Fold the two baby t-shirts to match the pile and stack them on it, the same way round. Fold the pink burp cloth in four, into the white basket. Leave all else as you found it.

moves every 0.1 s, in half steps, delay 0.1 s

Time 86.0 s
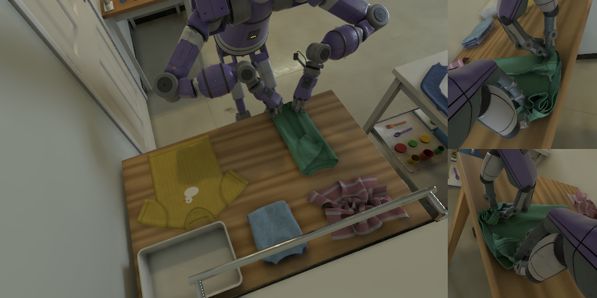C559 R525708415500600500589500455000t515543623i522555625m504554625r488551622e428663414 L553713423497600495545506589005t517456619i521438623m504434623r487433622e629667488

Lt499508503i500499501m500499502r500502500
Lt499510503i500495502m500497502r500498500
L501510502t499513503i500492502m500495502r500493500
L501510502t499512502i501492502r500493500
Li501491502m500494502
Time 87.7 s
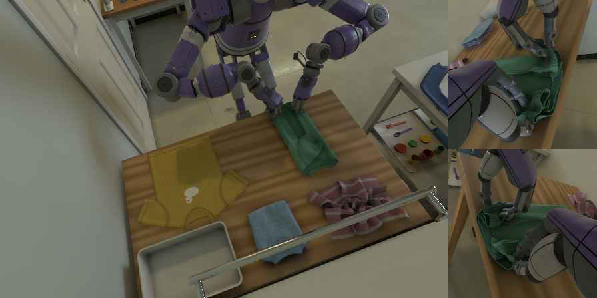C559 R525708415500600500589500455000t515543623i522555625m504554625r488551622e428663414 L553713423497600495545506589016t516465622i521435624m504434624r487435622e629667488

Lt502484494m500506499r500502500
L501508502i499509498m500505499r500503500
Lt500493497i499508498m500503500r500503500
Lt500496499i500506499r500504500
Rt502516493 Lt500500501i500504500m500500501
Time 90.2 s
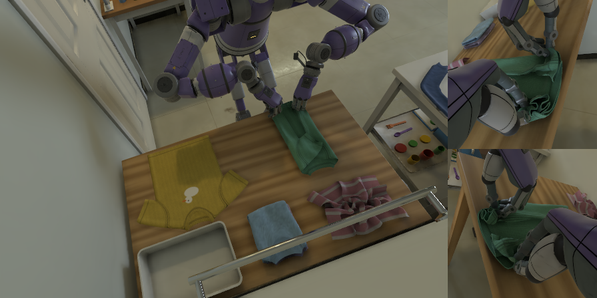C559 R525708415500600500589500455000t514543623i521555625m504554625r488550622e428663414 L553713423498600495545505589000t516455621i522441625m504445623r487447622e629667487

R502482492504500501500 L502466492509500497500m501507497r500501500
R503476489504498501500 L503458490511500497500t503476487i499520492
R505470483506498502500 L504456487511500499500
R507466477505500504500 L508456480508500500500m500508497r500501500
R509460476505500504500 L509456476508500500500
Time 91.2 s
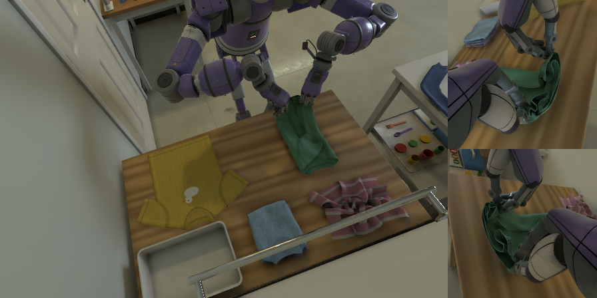C559 R528692405496599510589508456000t514543623i521555625m504554625r488550622e434654407 L557693414498599511545491589000t515454622i518441626m503446624r487449622e629658474

R515470458506500502500 L514472460506500502500m501508496
R513476456506500502500e521480485 L515476457506500502500t504475487e492482472
R516482455506500502500 L516482455506500502500i503523490m501508496r500501500e491484474
R516488453506500502500 L514488454506500502500e487490473
R516494453506500502500 L516494455506498502500e487494475
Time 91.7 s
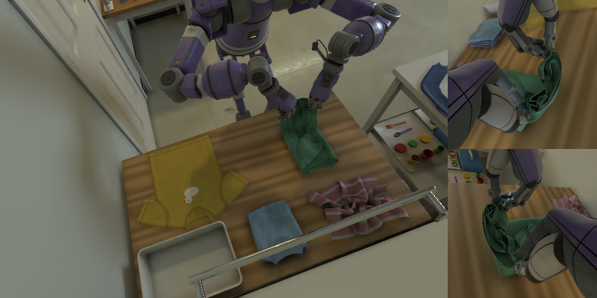C559 R533684393494599516589512457000t514543623i521555625m504554625r488550622e441650402 L561686402496598517545487588000t516453622i515440626m503447624r487450622e626653465

R514498452506502502500 L515498457506500502500
R516498453506502502500 L515500457506500502500
R517500451506500502500 L516500453506500502500
R516502453506500502500 L516500453506500502500
R514506452506500502500 L516506453506500502500
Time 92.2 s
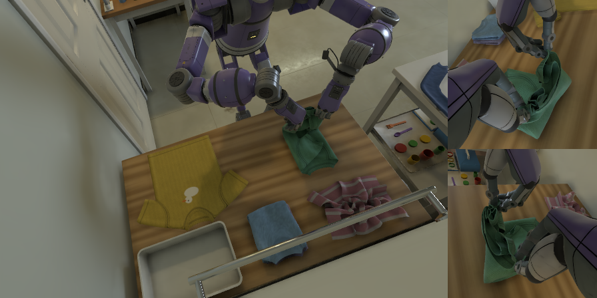C559 R537684380493597522589517457000t514543623i521555625m504554625r488550622e450649399 L565685390494597523545482587000t516453622i516440626m503447624r487450622e621652458

R516510453506500502500 L516512455506500502500
R516518455506500502500 L515518457506500502500
R515524457506500502500 L515522457506498502500
R513528458506500502500 L513526458506498502500
R514528460506500502500 L512526462506500502500
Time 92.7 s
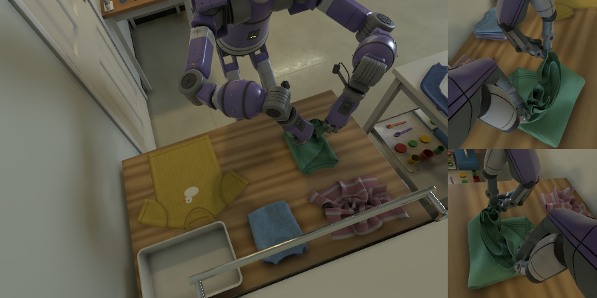C559 R541687369491596528589521458000t514543623i521555625m504554625r488550622e458650398 L569689380492595529546478586000t516453622i516440626m503447624r487450622e616653452

R514532462506500502500 L511530464506500502500
R513536464504500501500 L512534466504500501500
R510538467503502503500 L511538470504500501500
R508540473505502504500 L508540473506500502500
R508538480504500501500 L506536479506500502500
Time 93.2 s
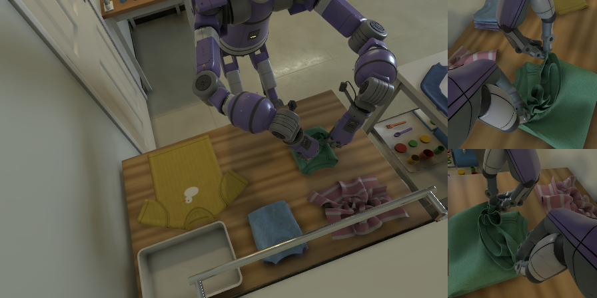C559 R544696360489594533588525459000t514543623i521555625m504554625r488550622e470651398 L572697370490594534546474585000t516453622i516440626m503447624r487450622e608654445

R507536483504500501500 L505532485504500501500
R503528489 L503526490
R502520494502500501500 L502518494502500499500
R501510496 L501508496
L501502498
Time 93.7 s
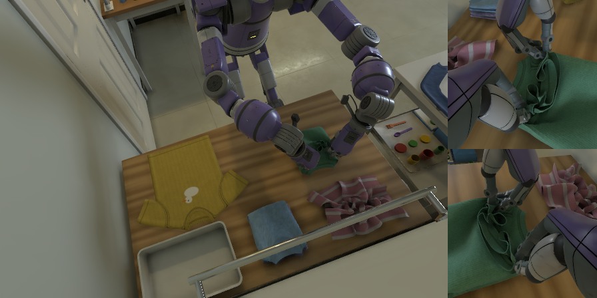C559 R546705356488592537588527460000t514543623i521555625m504554625r488550622e478653399 L573705367489592538547471584000t516453622i516440626m503447624r487450622e602655441

hold
hold
hold
R498504493506504506500 L510504495511494503500
R496508486512510510500 L520508489524488505500
R498510487512512510500 L516510488524488503500
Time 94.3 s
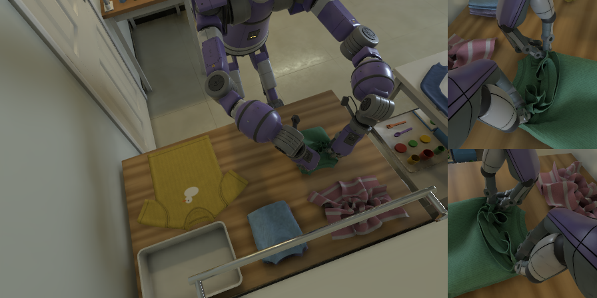C559 R545705355487591539587529460000t514543623i521555625m504554625r488550622e480653399 L574706366488591540545469584000t516453622i516440626m503447624r487450622e600655439

R498508491506510506500 L508508494518492501500
R501504496t502511496i500492497m500497498r500502500 L503504497t502483492i504520493m501505498r500498500
R501502496t501500500i500498499m500501500r500506500 L503500497502498499500t500498499i504511497m501499500r500494500
R503500497498500501500t501490501i500505500m500507500r500507500 L504500495t498512502i503500499m501492501r501492500
R504500495496500501500t501492502i500503500m500505501r500507500 L500500494497500497500t496510502i501503498m501494501r500494500
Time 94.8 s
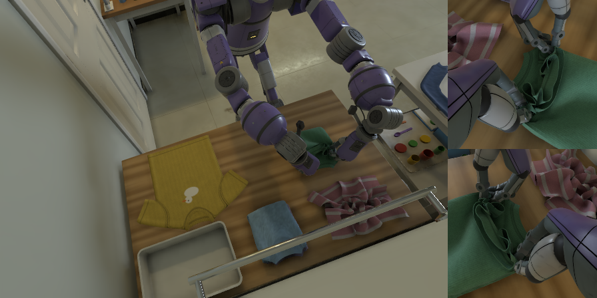C559 R545707353486588545582536456000t515543623i521556625m504553624r488552621e488650400 L576707365482584551541459582000t518454622i520440627m504448624r487448622e585648431

R505500491490502499500t501486502i500509501m500509501r500509500 L499500489491498495500t496516502i501496499m500490501r500491500
R507498490486504498500t500495501i500503501m500503501r500505500 L502500486487496494500t499507501i501498500m500497500r500496500
R510498486484504497500t500493500i500507500m500507500r500508500 L501498482483496493500t500508500i500492500m500493500r500492500
R510498482483504495500t500500499i500501500m500501500r500502500 L499496475480496492500t501501500i500497500m500498500r500497500
R511494478481504494500t500495500i500505500m500505500r500506500e478498496 L502494471478496491500t501505500i500494500m500494500r500494500
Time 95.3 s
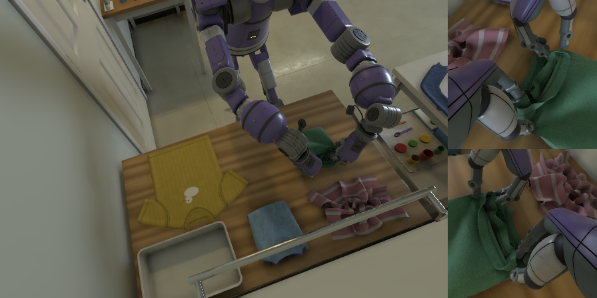C559 R547706350487592537582531451017t515531625i521563626m504563626r488563621e485651399 L577707362485589544537464586016t514469624i521439625m504438625r488438622e591650434

R509490476479504494500t500498500i500501500m500501500r500502500 L505490470474496490500t500502500i500498500m500498500r500498500e535504517
R507480477477504493500t500496500i500503500m500504500r500504500 L508480473472496489500t500504500i500496500m500496500r500496500e542500521
R499472481477504493500 L510472480473496492500m500498500
R489458486481504494500 L511458491477496493500
R480448492485502495500 L513448504481498494500
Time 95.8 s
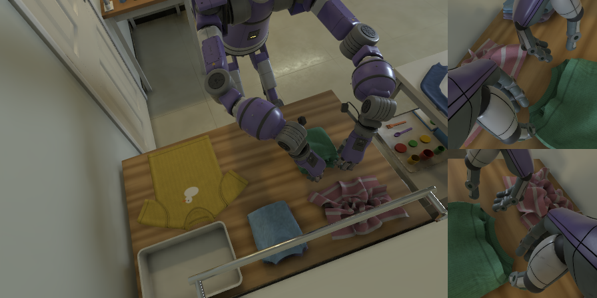C559 R549702344494598516581514443027t515526624i521568626m504568626r488569621e475650398 L579702353494598520531483594028t515474624i521432625m504432625r488431622e602651440

R470446501487500496500 L514446517483500495500
R464450510487500496500 L515450527483500495500
R464464514489500497500 L510464530487500496500
R470476516492500498500 L506476527490500499500
R483490509 L502490515
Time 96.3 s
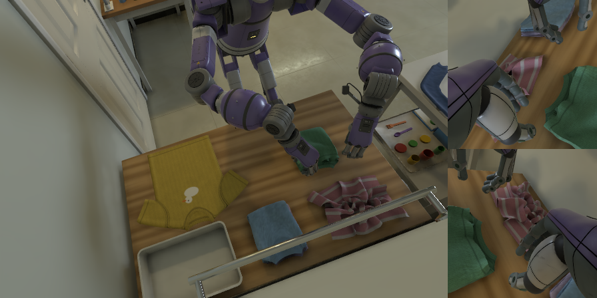C559 R541690344498600505581505442028t515526624i521568626m504568626r488569621e462648397 L582690358499600505530495595028t515475624i521432625m504432625r488431622e613650448

hold
R500500500
L500500500
hold
B502497498
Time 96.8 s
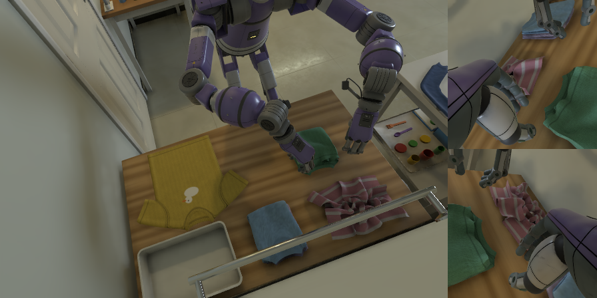C559 R539689345498600504581504442028t515526624i521568626m504568626r488569621e458648398 L582689360498600503530497595028t515475624i521432625m504432625r488431622e615650450

B505491494
B509484490
B513477486
B515472483
B517468480
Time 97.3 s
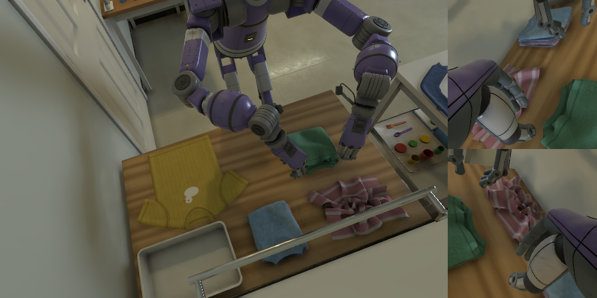C559 R530689340498600504579504439028t515526624i521568626m504568626r488569621e451648394 L574689353498600503532498595028t515475624i521432625m504432625r488431622e609650443

B518466478
B519464477
B519465477
B518467479
R501500502498500499500 B517469480
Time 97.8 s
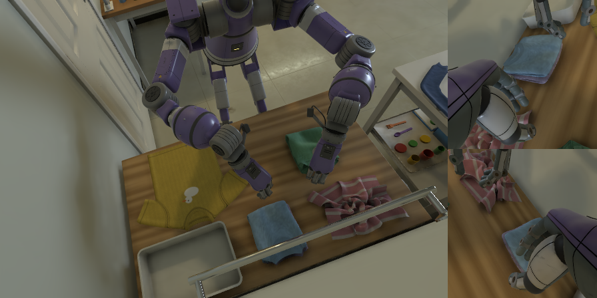C559 R499689322499600504574504433028t515526624i521568626m504568626r488569621e423648383 L544689332499600504541497591028t515475624i521432625m504432625r488431622e585650416

B514473483
B512479486
B508486491
B505492495
R504498501 L503500503498500499500
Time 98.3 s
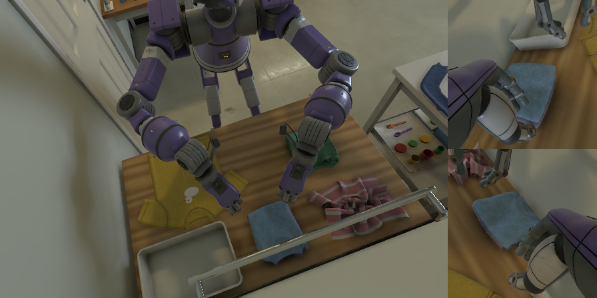C559 R481689313499600503570503429028t515526624i521568626m504568626r488569621e409648378 L525689320499600504545497589028t515475624i521432625m504431625r488431622e573650404

hold
hold
hold
hold
R496500499 L504498507500504500500
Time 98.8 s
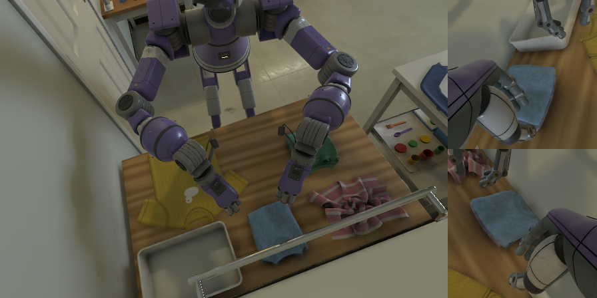C559 R480689313499600503570503429028t515526624i521568626m504568626r488569621e409648378 L525689320499600503545498589028t515475624i521432625m504431625r488431622e573650404

R492498500500502500500 L511496518500510500500t500501500i500499500m500499500r500499500
R487496500498504499500 L518496531498516499500
R481496501m500499500 L523494540498522499500t500502500i500498500m500498500r500498500
R479496500498504499500 L527492548498526499500m500499500r500499500
R477496499498504499500t500501500r500499500 L532490554499530502500t500502500i500498500m500498500r500498500
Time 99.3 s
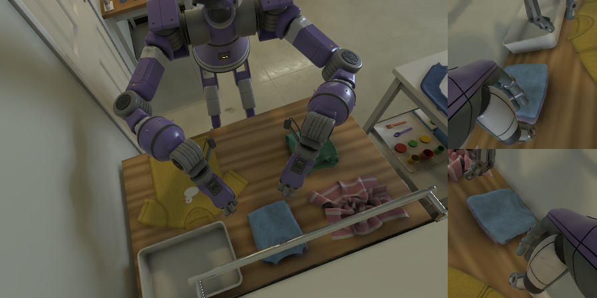C559 R477688313500600502569502427028t515526624i521568626m504568626r488569621e405648379 L529688328500600501557499582031t515476624i521430625m504430625r487429622e581651411

R477496499498504499500 L532492554500532500500m500499500r500499500
R477496499498504499500 L530492553500532500500t500502500m500499500r500499500
R477496499498504499500 L529494550500532500500m500499500
R479498500498504499500 L527494548499532502500i500499500r500499500
R482498499 L524496545500532500500
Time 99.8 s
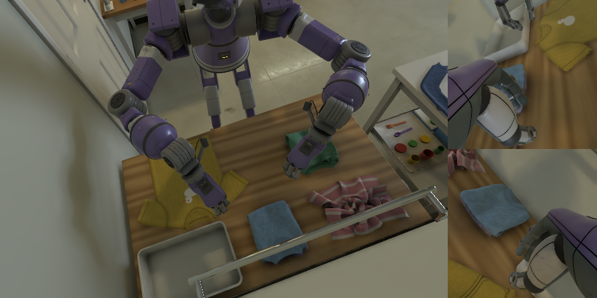C559 R472687313500600500566500425026t515526624i521568626m504567626r488568621e401648381 L536686340500600500576500565034t515478624i521429625m504429625r487428622e588651419

R484496499500502500500 L521498540502530501500m500499500r500499500
R486496498 L518500537502530501500
R486498498 L519500535500532500500t500501500i500499500r500499500
R488498498 L517500532500532500500e509494511
R487498500 L517502532502532499500
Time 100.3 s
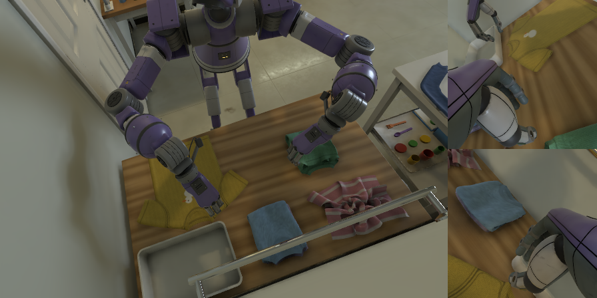C559 R467686312500600500565500424026t515526624i521568626m504567626r488568621e398648383 L542685352500600499593501538036t515479624i521427625m504427625r487427622e592651425

R489498501500502500500 L515502532502532499500
R490498499 L514502529502530501500m500499500
R490498499 L515502527500530500500
R492498500 L515502527501530498500
R492498500 L513502527501530498500
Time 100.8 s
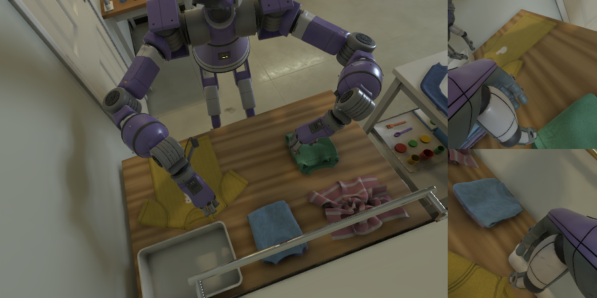C559 R464686312500600500564500423026t515526624i521568626m504567626r488568621e397648383 L546685359500600499599500512037t515479624i521427625m504427625r487426622e593651427

R492498500 L513502527502532499500t500501500i500499500r500499500
R492498500 L511504526502532499500
R492498500 L511504524501532498500
R492498500 L511504524500532500500
R494498500 L510504524500530500500
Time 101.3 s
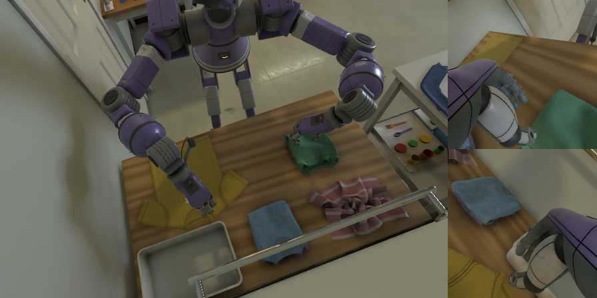C559 R462685312500600500564500423026t515526624i521568626m504567626r488568621e395647384 L550686367501600499598499480039t514480624i521426625m504426625r487426622e593651427

R494498498 L508504523501530498500e501494498
R492498498 L508504521501532498500
R490498499500502500500 L508504521501532498500
R490500499 L506506521501530498500
R492500500 L506506521499530498500
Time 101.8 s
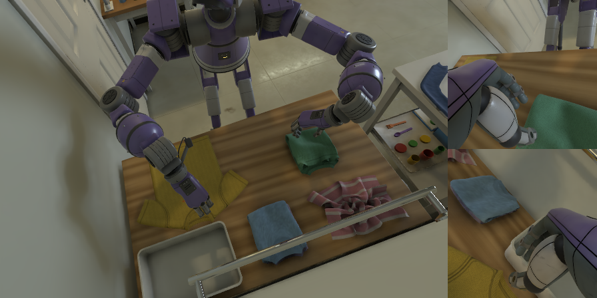C559 R460685312500600500564500423026t515526624i521568626m504567626r488568621e395647384 L552687373502600499589498455039t514480624i521426625m504426625r487426622e593651426

R492498500 L504506520499532498500
R492498500 L502506520501532498500
R492500500 L502508520500532500500e499492496
R490500499 L502512520500530500500e502484499
R489498501 L503514518498530499500e503480497
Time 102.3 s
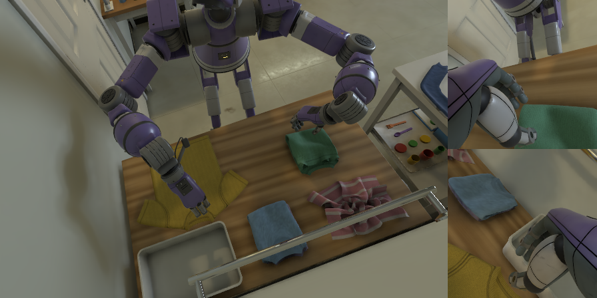C559 R458684312500600500564500423026t515526624i521568626m504567626r488568621e393647385 L553689378503600497573496432039t514480624i521426625m504426625r487426622e593651426

R489498501500502500500 L501520517499532498500e501486496
R490500499 L501522517499530498500e501488496
R488498498 L499524516498530499500e501490498
R488498498 L500526515498530499500e499496498
R490498499500502500500 L500526515498530499500e497504497
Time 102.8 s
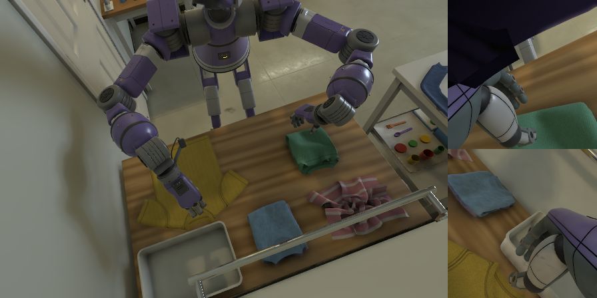C559 R455684312500600500563500422026t515526624i521568626m504567626r488568621e391647386 L553695383502600495548494413039t514480624i521426625m504426625r487426622e593647425

R492502500 L500524513498524499500e499500498
R494500500 L500518508500518500500e499492496
L499510504500512500500e499490496
L499506502500506500500
hold
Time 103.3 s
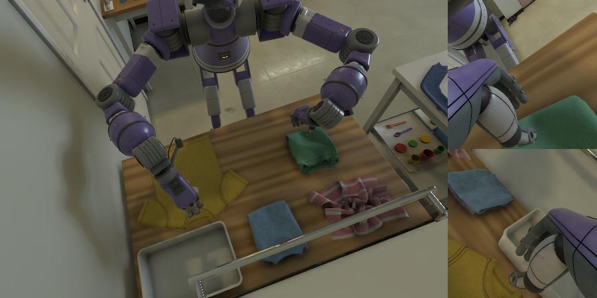C559 R453684311500600500562500422026t515526624i521568626m504567626r488568621e391647387 L553700385502600494532493405039t514480624i521426625m504426625r487426622e593646425

hold
hold
R498500499 L499504502
L499510502
L501516502500502500500
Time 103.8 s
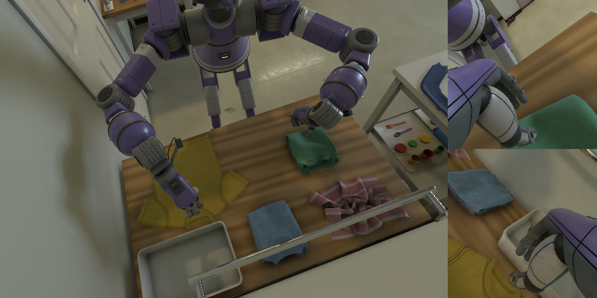C559 R453684311500600500562500422026t515526624i521568626m504567626r488568621e391647387 L553701385502600494532493405039t514480624i521426625m504426625r487426622e593646425

L501522502
L501528502502502499500
L502530501504502499500
L500528500
L500526500502504501500
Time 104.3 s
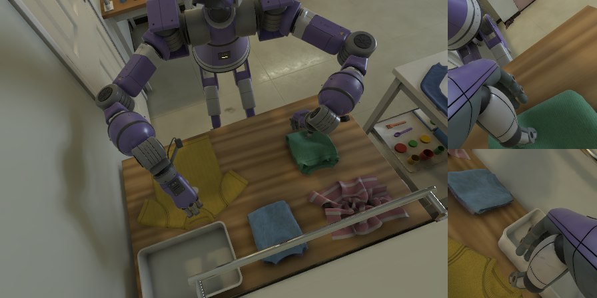C559 R453684311500600500562500422026t515526624i521568626m504567626r488568621e391647387 L553707386502600496530495405039t514480624i521426625m504426625r487426622e592649424

L500520500
L500514500
hold
hold
Lt501501500
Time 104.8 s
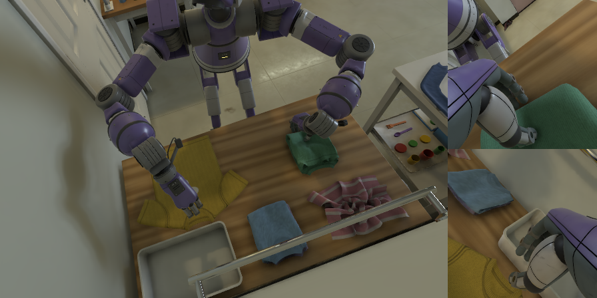C559 R453684311500600500562500422026t515526624i521568626m504567626r488568621e391647387 L553711386502600496528496404039t514480624i521426625m504426625r487426622e591651424

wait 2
L500502500
L500506500
L500508500
L500508500
hold
L500506500t500499500i500501500m500501500r500501500
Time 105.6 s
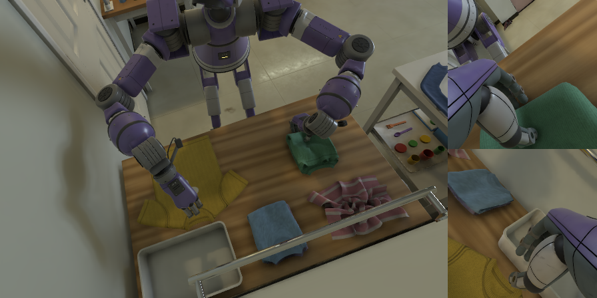C559 R453684311500600500562500422026t515526624i521568626m504567626r488568621e391647387 L553712386502600496528496404039t515480624i521426625m504426625r487426622e591651424

L501506498502500501500t500496500i500502500m500502500r500506500
Lt500499500r500503500
Lt500496500i500502500r500505500
L502506501t501486498i499507499m500504499
Lt502477494i499512497m500507498r500503500
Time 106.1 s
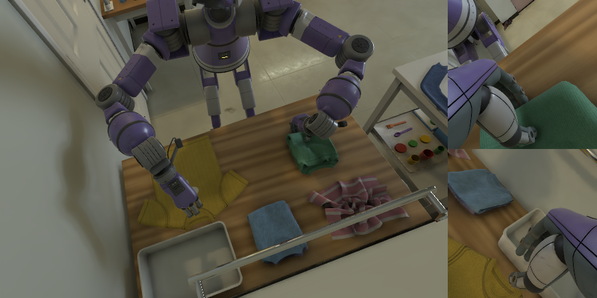C559 R453684311500600500562500422026t515526624i521568626m504567626r488568621e391647387 L553712385502600496528496404035t515478624i521428625m504428625r487431622e591651424

Lt503473492i499514497m500509498r500503500
L500506500t502481494m500507498r500504500
Lt500496500i500504500m500504500r500505500
L501502498t499504503i500501501r500505500
L500504500t499506503m500501501r500505500
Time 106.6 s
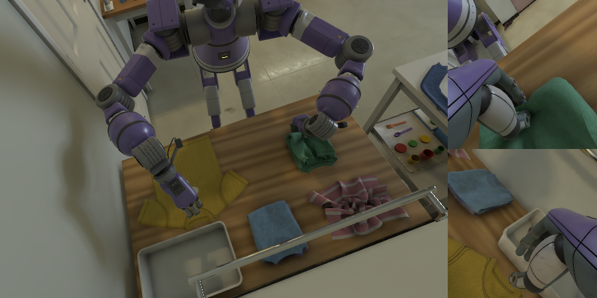C559 R453684311500600500562500422026t515526624i521568626m504567626r488568621e391647387 L553713385501600497528496404003t516456619i520439623m504437624r487436622e591652423

L500504500t499507503i501500501r500504500
L500504500t499507503m500501501r500504500
L501506498t499508503i500499501
L501506498
Lm500501500r500502499
hold
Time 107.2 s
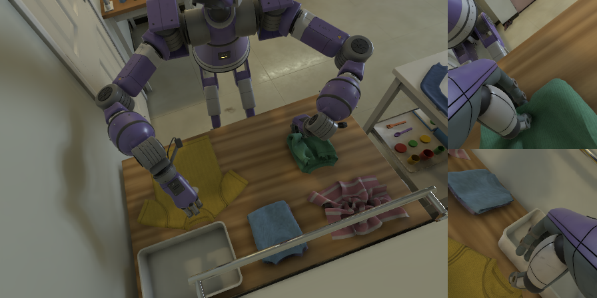C559 R453684311500600500562500422026t515526624i521568626m504567626r488568621e391647387 L553713385501600497528496404006t516460621i520439625m504439625r487443621e591652423

Lt499509503i500498500m500499500r500499500
L501506498t499512503i501496500m500495500r500493500
Lt499514503i501494500m500494500r500491500
Lt499514502m500495500r500491500
Lt499515502i500497500r500495500
L501506498t499514502
Lt500513502
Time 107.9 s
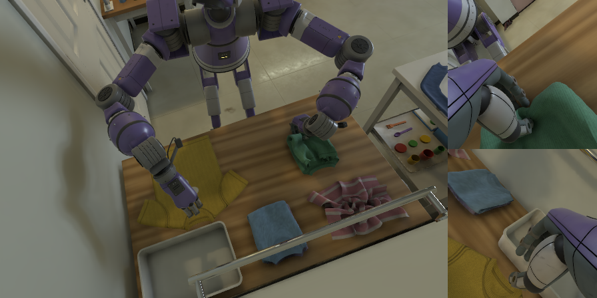C559 R453684311500600500562500422026t515526624i521568626m504567626r488568621e391647387 L553713385501600496528496404020t515468623i521433625m504433625r487432622e591652423

Lt500506502i500502500m500501500r500501500
Lt501497501r500505500
Lt500501501i500501500r500501500
L502506499t501497500i500503500m500501500r500503500
Lt501489497i499508498m500504499r500504500
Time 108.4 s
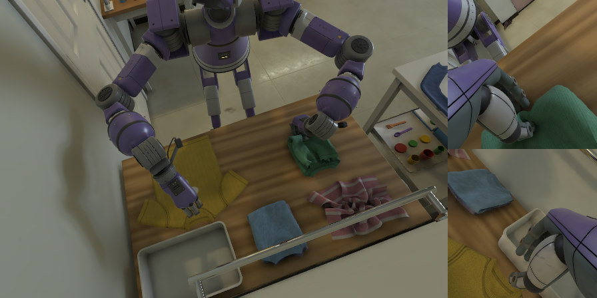C559 R453684311500600500562500422026t515526624i521568626m504567626r488568621e391647387 L553713385502600496528496404022t515471624i521434625m504434625r487435622e591651423

Lt501500500i500501500m500500501r500502500
L500506500t501492498i500504499m500502499r500503500
L500506500t500505502i500496501m500500501r500498500
Lt500501501i500500501m500501500r500503500
Lt501496500i500503500m500502500
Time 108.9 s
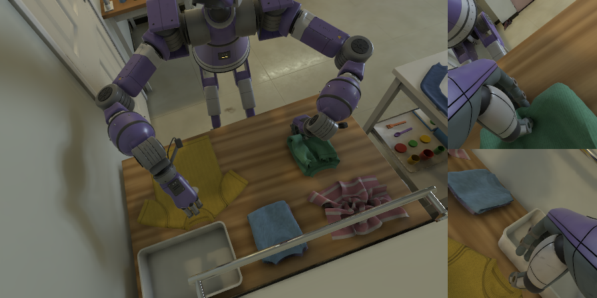C559 R453684311500600500562500422026t515526624i521568626m504567626r488568621e391647387 L553713385501600496528496404015t515466623i521437625m504436625r487437622e591652423

Lt501489497i500508498m500504499r500504500
Lt501488496i500509497m500505498r500503500
L500506500t501487496i500507498m500505499r500503500
Li499506498m500504499
L500504500r500502500
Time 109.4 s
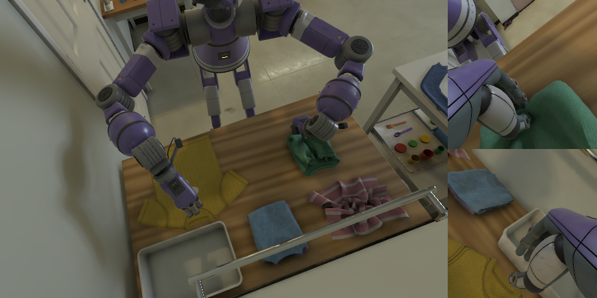C559 R453684311500600500562500422026t515526624i521568626m504567626r488568621e391647387 L553713385501600496528496404002t515458621i521443624m504441624r487442622e591652423

L500506500t501494498i499506498r500502500
Lt501497500i500504499m500502500
L500506500t501500501i500502500m500501501
Li500503499m500501500r500501500
Lt501497499i500505499m500502499r500502500
L501508498t501496499i500506499m500503499
L501506498t501490496i500509497m500505498
L501506498t502485494i499512495m501506498
